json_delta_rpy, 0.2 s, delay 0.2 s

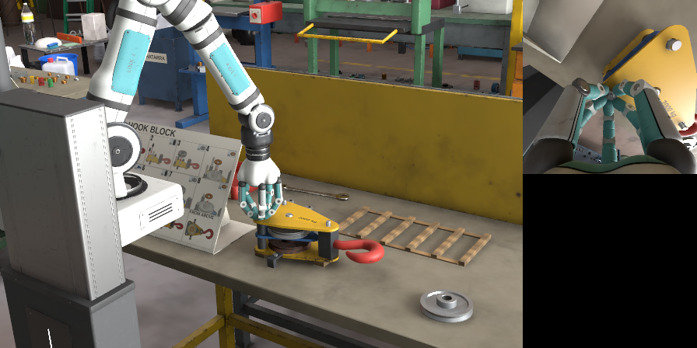R 379 -156 113, 0 0 -100, -15 -99 0, 12, tips 0 -16 145, 17 -3 145, 3 14 143, -9 8 143, -13 -4 143. Base. Camera -907 -1144 833, 74 57 -35, 59 -80 -4

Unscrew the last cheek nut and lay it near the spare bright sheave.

{"arm": {"position": {"x": -0.1, "y": 0.2, "z": 0.1}, "rotation": {"roll": 0.0, "pitch": 0.2, "yaw": 22.8}, "grip": 0.00, "middle": {"middle_x": -0.9, "middle_y": 1.2, "middle_z": -0.2}}}
